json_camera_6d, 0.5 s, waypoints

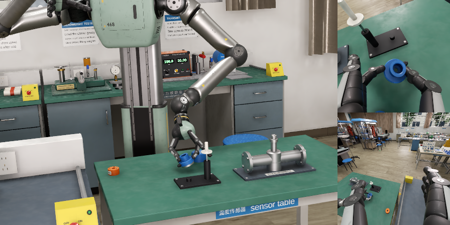R -367 -383 1783, 52 44 -73, -84 10 -53, 126, tips 0 -75 145, 23 74 147, 0 74 147, -23 74 147. L 67 168 1835, 10 85 -51, -96 23 19, 38, tips 0 30 143, 23 -84 143, 0 -26 145, -23 -86 142. Base. Camera 1437, -5 -97 -23
{"right": {"position": [-0.367, -0.383, 1.783], "rotation": [0.161, -0.892, -0.422, -0.840, 0.100, -0.532], "gripper": 0.126, "thumb": [0.000, -0.075, 0.145], "index": [0.023, 0.074, 0.147], "middle": [0.000, 0.074, 0.147], "ring": [-0.023, 0.074, 0.147]}, "left": {"position": [0.067, 0.168, 1.835], "rotation": [-0.278, -0.469, -0.838, -0.956, 0.225, 0.190], "gripper": 0.038, "thumb": [0.000, 0.030, 0.143], "index": [0.023, -0.084, 0.143], "middle": [0.000, -0.026, 0.145], "ring": [-0.023, -0.086, 0.142]}, "base": [0.000, 0.000, 0.000]}

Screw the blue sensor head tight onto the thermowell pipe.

{"right": {"position": [-0.368, -0.383, 1.783], "rotation": [0.162, -0.893, -0.420, -0.840, 0.099, -0.533], "gripper": 0.126, "thumb": [0.000, -0.075, 0.145], "index": [0.023, 0.074, 0.147], "middle": [0.000, 0.074, 0.147], "ring": [-0.023, 0.074, 0.147]}, "left": {"position": [0.029, 0.148, 1.844], "rotation": [-0.866, 0.001, -0.500, -0.416, 0.553, 0.722], "gripper": 0.023, "thumb": [0.000, -0.001, 0.132], "index": [0.023, -0.090, 0.139], "middle": [0.000, 0.017, 0.123], "ring": [-0.023, -0.084, 0.142]}, "base": [0.000, 0.000, 0.000]}
